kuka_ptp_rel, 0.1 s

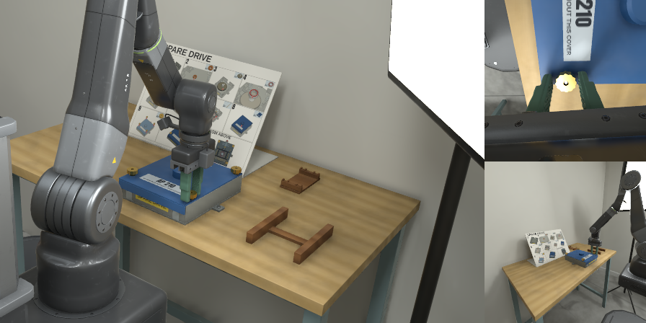R joints -13 26 112 0 42 99, 415 15 70, 0 0 -100, 100 6 0, 34. Torso joints 467. Base. Camera -607 -710 716, 79 46 -41, 54 -84 9

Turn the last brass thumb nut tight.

PTP_REL {A1 0.02, A2 0.05, A3 0.00, A4 -0.03, A5 -0.02, A6 -12.14}
